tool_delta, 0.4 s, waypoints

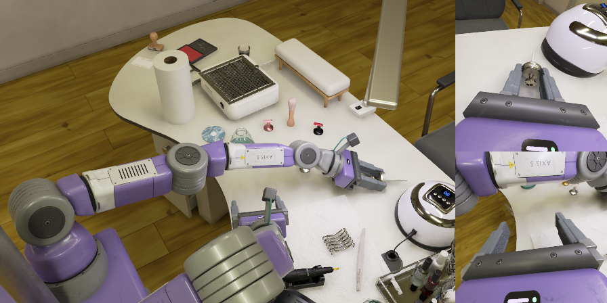R 23 841 610, -9 47 88, 100 0 10, 91. L 350 922 741, 91 41 -6, -7 0 -100, 37. Camera 939, -4 73 68, 100 5 0

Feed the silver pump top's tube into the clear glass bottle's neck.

R500500500 L526498478498491494486
